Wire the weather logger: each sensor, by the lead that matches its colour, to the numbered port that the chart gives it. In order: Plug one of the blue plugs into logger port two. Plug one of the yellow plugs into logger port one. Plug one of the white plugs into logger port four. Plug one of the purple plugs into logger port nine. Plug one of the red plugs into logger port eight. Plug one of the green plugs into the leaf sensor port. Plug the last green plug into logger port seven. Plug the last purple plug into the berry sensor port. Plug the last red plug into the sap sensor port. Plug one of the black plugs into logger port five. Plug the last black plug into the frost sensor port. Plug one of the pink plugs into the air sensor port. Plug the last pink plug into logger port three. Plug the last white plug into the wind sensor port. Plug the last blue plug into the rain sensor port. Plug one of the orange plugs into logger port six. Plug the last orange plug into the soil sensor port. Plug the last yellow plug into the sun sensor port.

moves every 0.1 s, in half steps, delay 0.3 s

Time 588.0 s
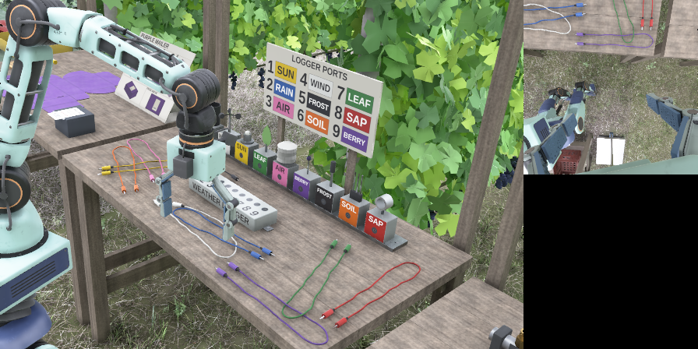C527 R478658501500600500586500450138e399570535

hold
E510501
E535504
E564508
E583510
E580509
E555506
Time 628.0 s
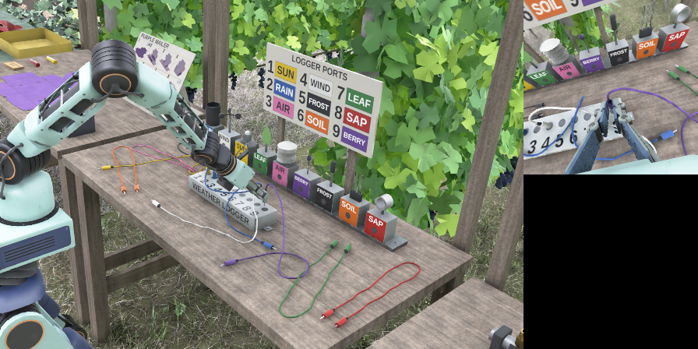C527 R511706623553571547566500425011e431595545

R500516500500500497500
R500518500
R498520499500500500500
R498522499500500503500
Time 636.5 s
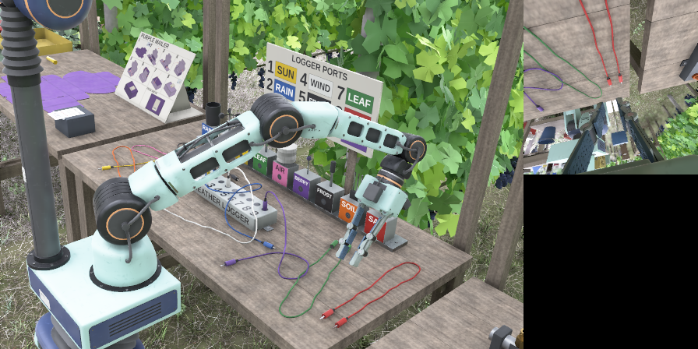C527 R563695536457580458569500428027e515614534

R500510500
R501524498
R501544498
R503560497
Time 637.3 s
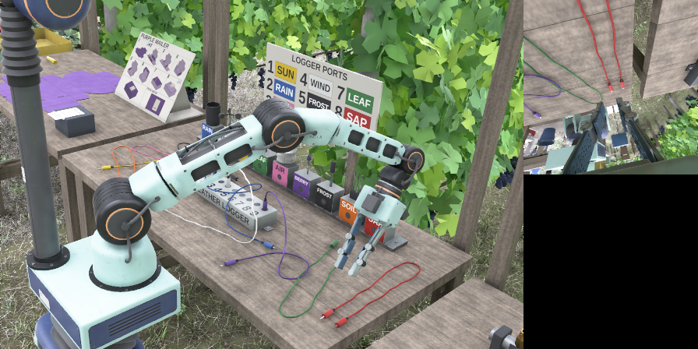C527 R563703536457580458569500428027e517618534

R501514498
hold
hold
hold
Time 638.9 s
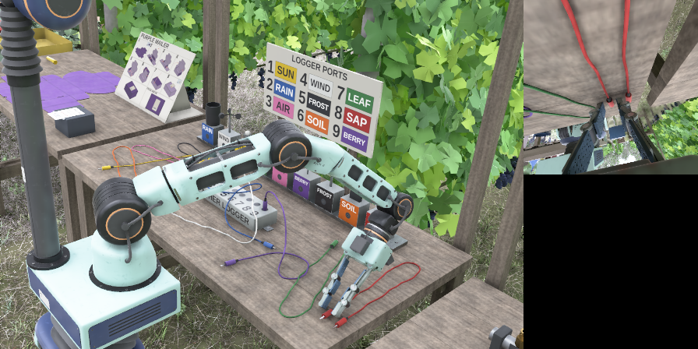C527 R555725527449570450570500428027e521629536

hold
hold
hold
R500498500
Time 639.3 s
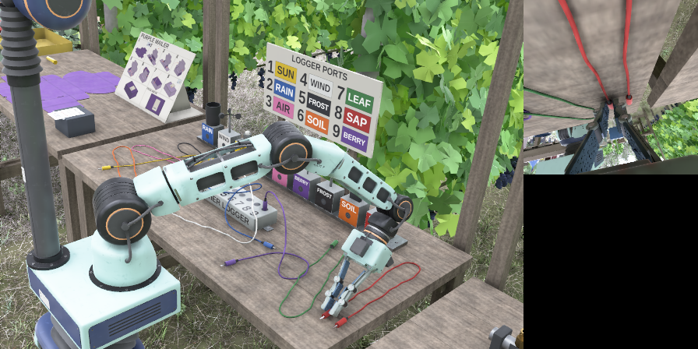C527 R555725527449570450570500429012e521630536

R499492502
R499482504503500500500
R494466513510498498500
R489454525520496496500
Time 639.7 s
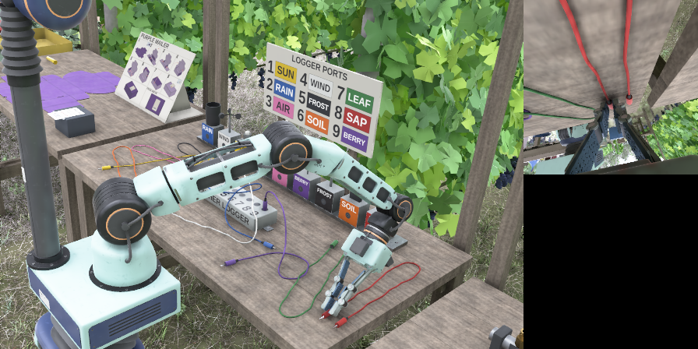C527 R555725527449570450570500429011e521630536

R479448545531496492500
R469450566539494492500
R459458586547494488500
R451466601553496485500
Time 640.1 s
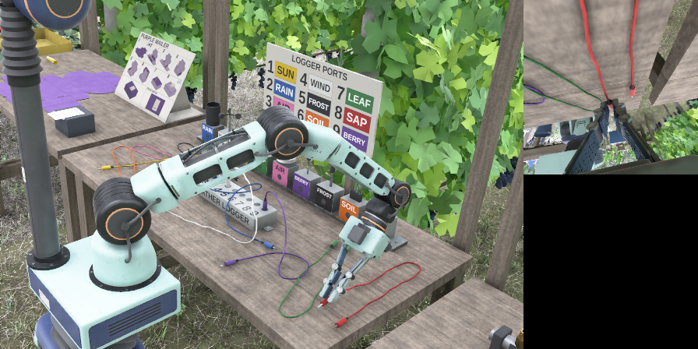C527 R553717531452576457572506431011e518621534

R449472604556498485500
R449474610557500484500
R448476611556502482500
R448476611554506481500
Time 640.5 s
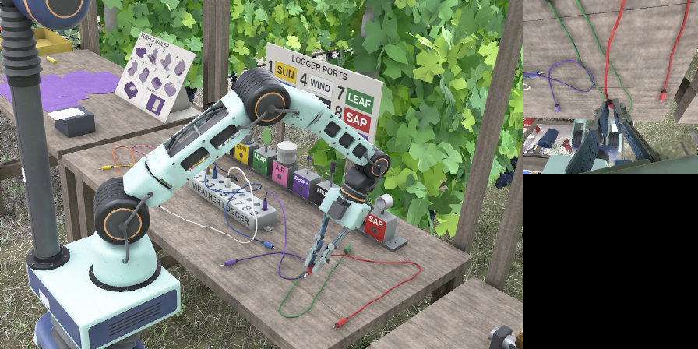C527 R543709551462591486576522439011e507599527

R448474614555512479500
R449474612552516477500
R450474611546520471500e455468460
R450474611541526469500
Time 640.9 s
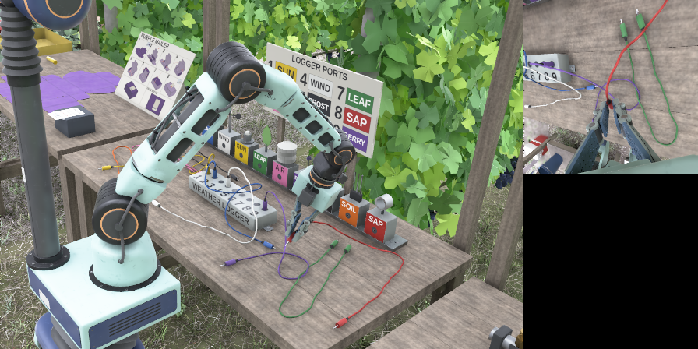C527 R531703575475594525579534449011e494585518

R450474608530530465500
R451476604520532462500
R453478602510532461500e483494549
R458480596502530464500e490504579
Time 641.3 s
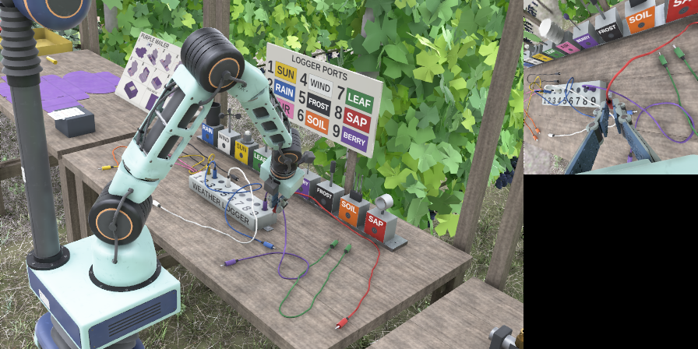C527 R520698599502583555578533447011e484577510

R461490583494524468500e503518591
R465506567491520471500
R475524547493514478500
R485538529495508488500
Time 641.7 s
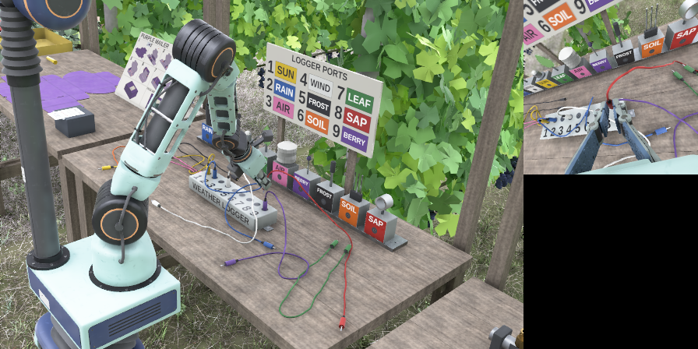C527 R510693620538575555571515431011e480576520

R495542514
R499540504
R500530500
R500520500
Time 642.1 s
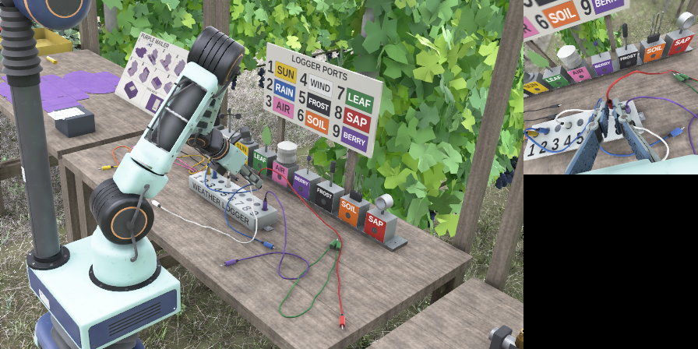C527 R505700629552571547566501425011e484584539

R500510500
hold
hold
hold
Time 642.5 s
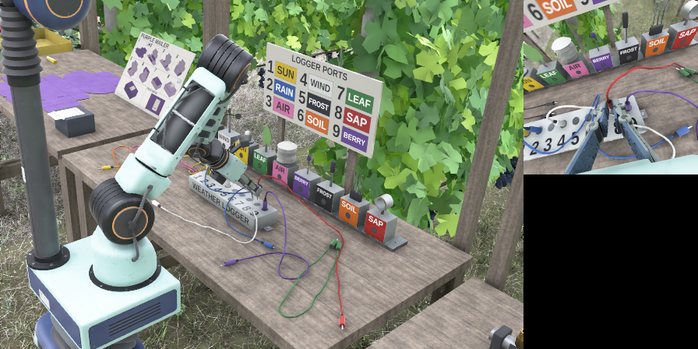C527 R505706629552571547566502425011e488588543

hold
hold
hold
R500504497498500499500
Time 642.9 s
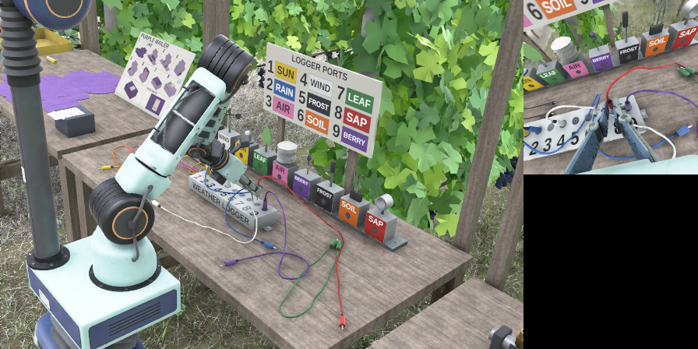C527 R505706629552571547566502425011e488589543

R500510497
R498514499
R498516499
R500518497
